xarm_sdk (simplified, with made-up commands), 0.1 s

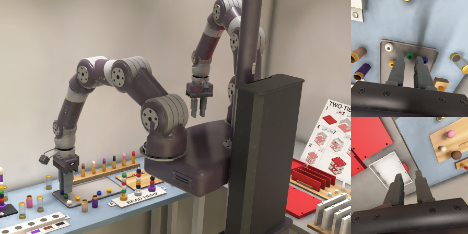R 386 -337 241, -1 0 -100, 41 91 0, 26. L 512 200 47, 0 0 -100, 99 -13 0, 22. Base. Camera -882 1168 902, 64 -69 -33, -72 -69 5
right.set_servo_cartesian([386.0, -336.9, 240.7, 180.0, -0.4, 155.8])
right.set_gripper_position(232)
left.set_servo_cartesian([512.1, 199.8, 47.3, -179.8, -0.1, 82.7])
left.set_gripper_position(203)
base.move(0.0, 0.0, 0.0)

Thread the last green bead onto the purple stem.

left.set_servo_cartesian([513.0, 199.5, 36.4, -180.1, 0.2, 77.7])
